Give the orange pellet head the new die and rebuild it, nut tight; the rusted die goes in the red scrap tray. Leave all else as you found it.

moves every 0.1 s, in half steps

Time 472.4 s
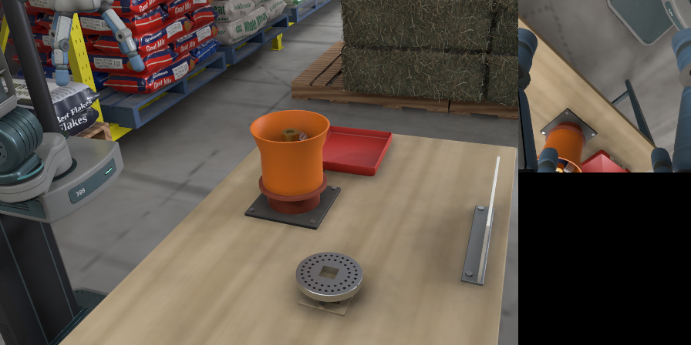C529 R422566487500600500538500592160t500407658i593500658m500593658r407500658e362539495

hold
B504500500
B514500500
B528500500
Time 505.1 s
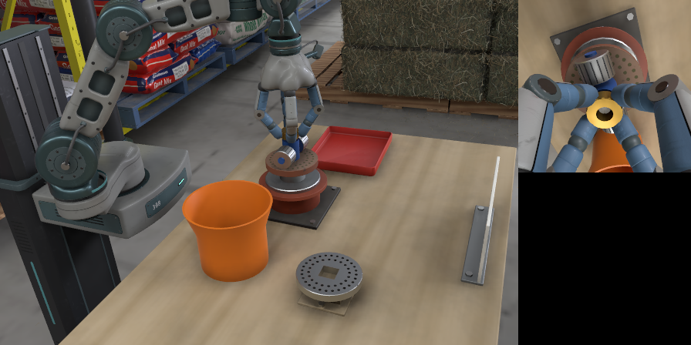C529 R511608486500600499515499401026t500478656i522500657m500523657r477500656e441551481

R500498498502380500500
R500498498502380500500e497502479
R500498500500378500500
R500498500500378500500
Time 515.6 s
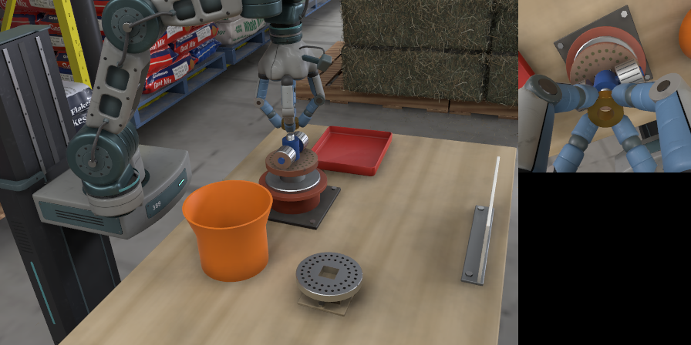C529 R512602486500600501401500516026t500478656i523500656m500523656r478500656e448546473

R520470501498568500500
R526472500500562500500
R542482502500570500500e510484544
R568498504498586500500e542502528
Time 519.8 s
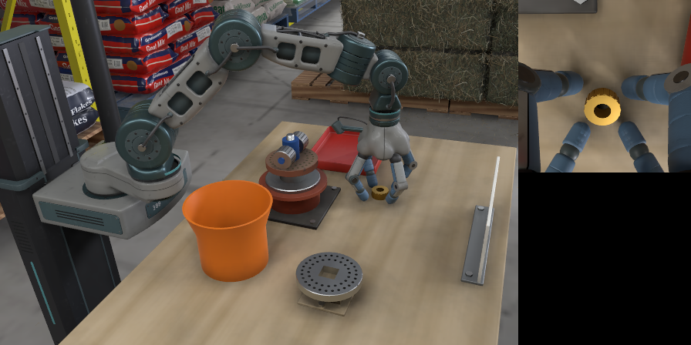C529 R558647487500600500594500533068t500454656i542500656m500541656r458500656e489561488

R500464500t500493501i510500501m500511501r489500501
R500438500t500499500m500502500r499500500
R498414500i499500500
R494398499e482482499
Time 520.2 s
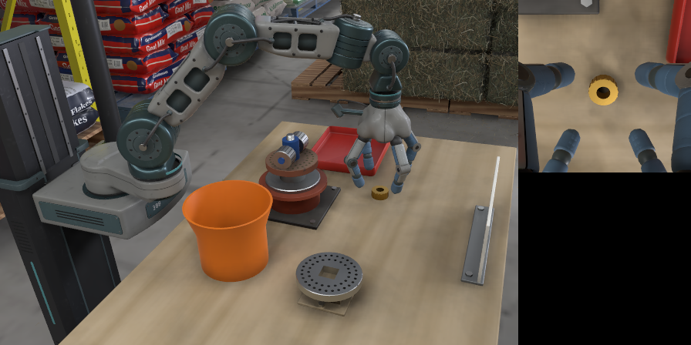C529 R558635487500600500594500533085t500448657i553500657m500552657r448500657e486558488

R484392500e478480499
R466398497
R447406501
R429420500
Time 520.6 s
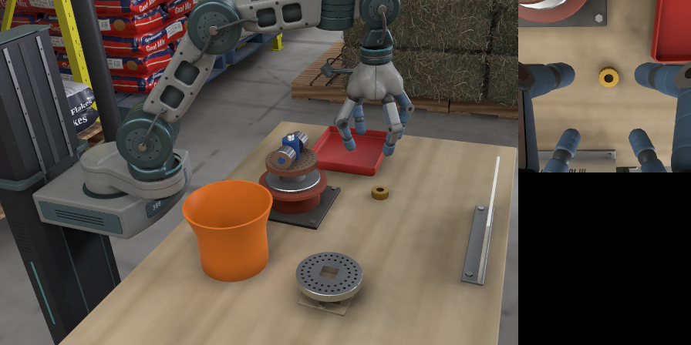C529 R551613487500600500594500533085t500448657i552500657m500552657r448500657e479552488

R411436500
R399456498
R393470497
R393484497
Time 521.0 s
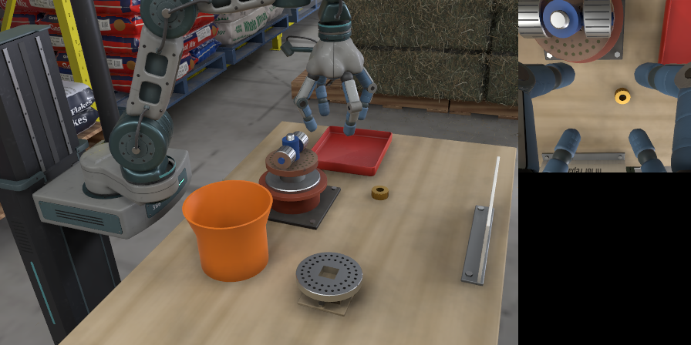C529 R531603486501600500594499533085t500448657i552500657m500552657r448500657e459543485

R395492499
R411504500
R436516499
R464538499
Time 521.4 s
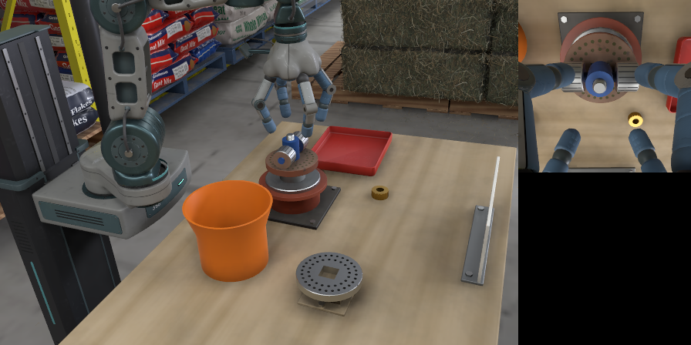C529 R513603486501600500594499533085t500448657i552500657m500552657r448500657e440540483

R486562500
R496566499
R500554500
R500532500
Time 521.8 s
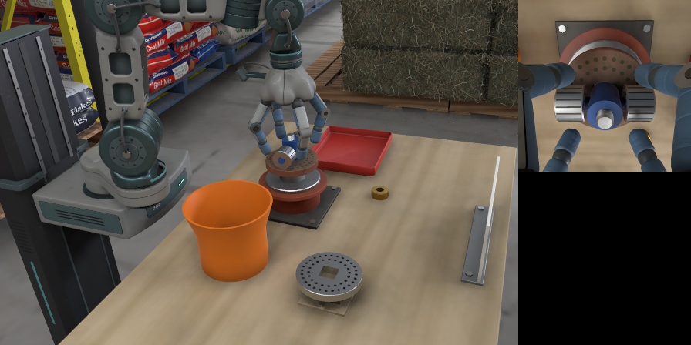C529 R511615485500600500594500533085t500448657i552500657m500552657r448500657e440540482

hold
hold
Rt500501500i499500500m500499500r501500500
Rt500505500i495500500m500495500r505500500
hold
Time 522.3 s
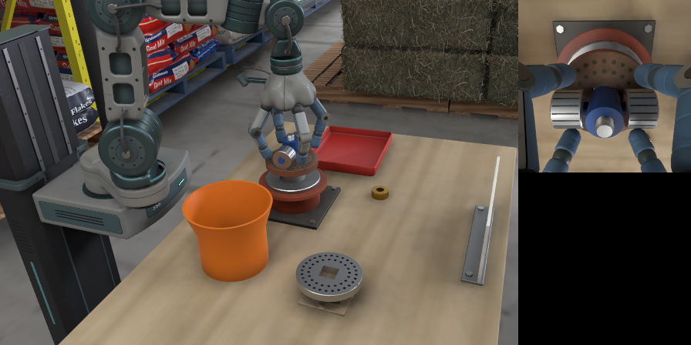C529 R511617486500600500594500533082t500450657i551500657m500551657r449500657e440540482

Rt500505500i495500500m500495500r505500500
Rt500505500i495500500m500495500r505500500
Rt500505500i495500500m500495500r505500500
Rt500505500i495500500m500495500r505500500
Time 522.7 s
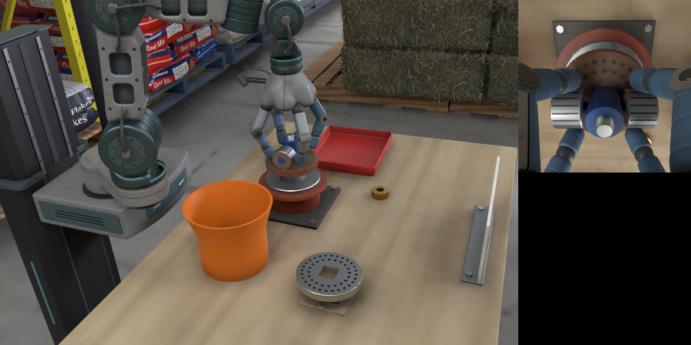C529 R511617486500600500594500533069t500456657i545500657m500545657r456500658e440540482

Rt500505500i495500500m500495500r505500500
Rt500505500i495500500m500495500r505500500
Rt500501500i495500500m500495500r505500500
Rt500501500i499500500m500499500r501500500
Rt500513496i482500494m500481494r519500494
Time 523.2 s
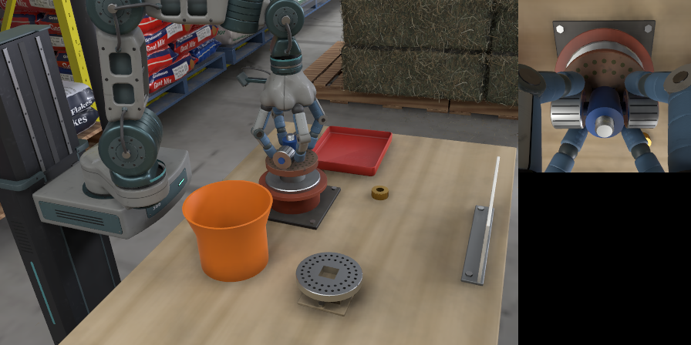C529 R511617486500600500594500533060t500460658i540500658m500540658r460500658e440540482

Rt500525490i465500484m500465484r535500484
Rt500531485i456500476m500456475r545500475
Rm500457476
R500486500t500529487
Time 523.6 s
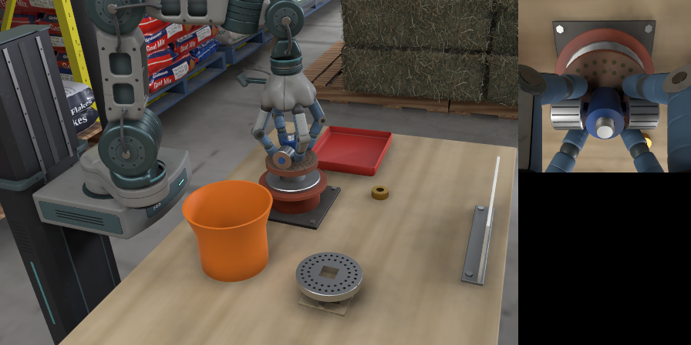C529 R511617485500600500594500533054t500464656i537500656m500537657r463500657e440540482

R500468500t500528487
R500444500
R500426500
R502428498
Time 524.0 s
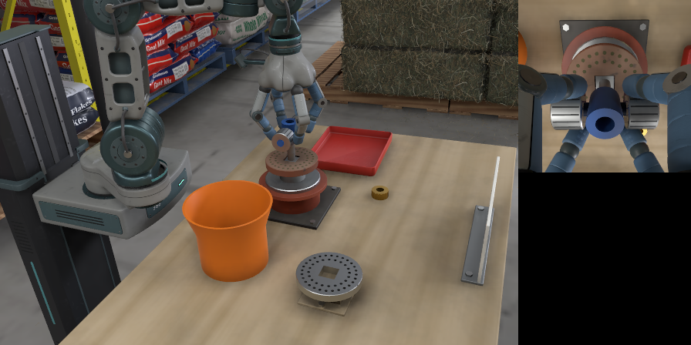C529 R511606485500600500594500533054t500464656i537500656m500537657r463500657e439540483

R507436495
R521458479
R540484461
R559504444
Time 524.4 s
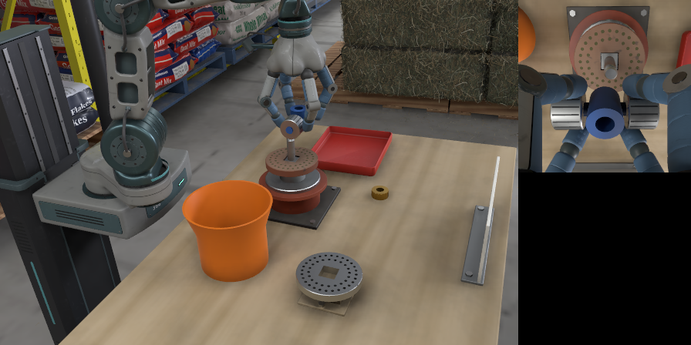C529 R517599480500600500594500533054t500464656i537500656m500537657r463500657e444540483

R570512433
R575520430
R575528430
R570540435
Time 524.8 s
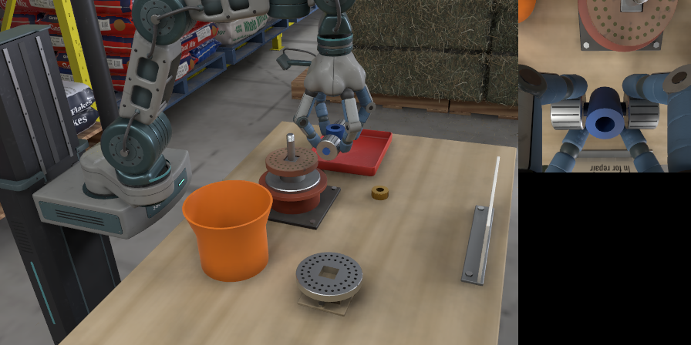C529 R533605465499600501594501533054t500464656i537500656m500537657r463500657e460545479

R563554440e565540471
R554570449e555540471
R544582458
R534590471
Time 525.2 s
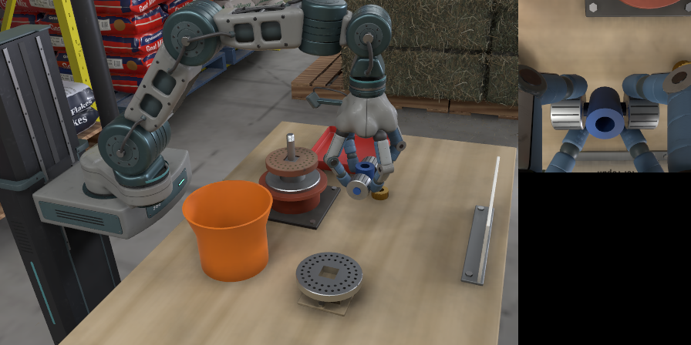C529 R544622455499600501594501533054t500464656i537500656m500537657r463500657e473553473

R525596479
R514592486
R507580493
R502556498
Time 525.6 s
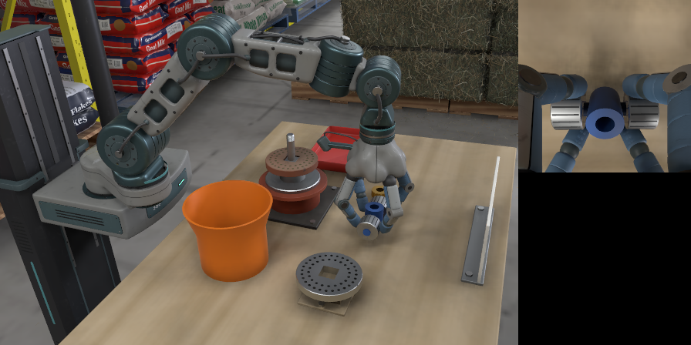C529 R547641452499600501594500533054t500464656i537500656m500537657r463500657e479559470

R500534500
R498514500
R498502502
hold
